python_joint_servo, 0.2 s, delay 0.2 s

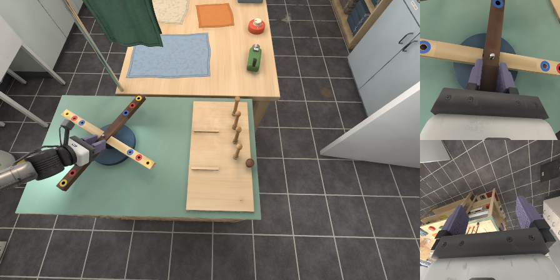R joints 125 24 61 122 -115 -84 129, 38 -608 479, 7 -12 -99, -97 20 -10, 94. L joints 57 75 -98 100 23 -3 -129, 488 420 81, 68 -37 -64, -48 -88 0, 30. Torso joints 753. Base. Head 2 66. Camera 219 2 739, 41 1 -91, 3 -100 0
right.servo_j([2.177, 0.427, 1.070, 2.130, -2.007, -1.468, 2.244])
right.gripper.move(0.094)
left.servo_j([0.989, 1.317, -1.716, 1.743, 0.398, -0.049, -2.256])
left.gripper.move(0.030)
torso.move(0.753)
base.move(0.000, 0.000, 0.000)
head.move(0.035, 1.152)

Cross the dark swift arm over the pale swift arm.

left.servo_j([0.961, 1.311, -1.692, 1.731, 0.387, -0.043, -2.252])
left.gripper.move(0.046)
